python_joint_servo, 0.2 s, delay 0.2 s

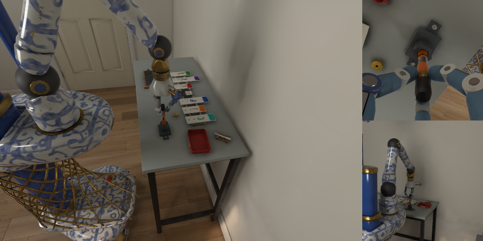R joints -27 21 -24 121 14 40 168, 438 44 124, 0 1 -100, -99 -11 0, 15, tips 0 -15 147, 14 8 147, -13 8 147. Torso joints 515. Base. Camera 445 -552 620, 8 72 -68, 100 -9 3
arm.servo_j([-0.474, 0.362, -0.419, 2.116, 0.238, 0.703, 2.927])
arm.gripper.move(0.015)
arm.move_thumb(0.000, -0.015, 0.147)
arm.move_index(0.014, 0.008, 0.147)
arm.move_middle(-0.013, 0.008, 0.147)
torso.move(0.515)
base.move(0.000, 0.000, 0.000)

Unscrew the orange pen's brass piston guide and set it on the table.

arm.servo_j([-0.474, 0.363, -0.419, 2.116, 0.238, 0.702, 2.926])
arm.gripper.move(0.000)
arm.move_thumb(0.000, 0.004, 0.135)
arm.move_index(-0.010, -0.005, 0.130)
arm.move_middle(0.011, -0.006, 0.129)
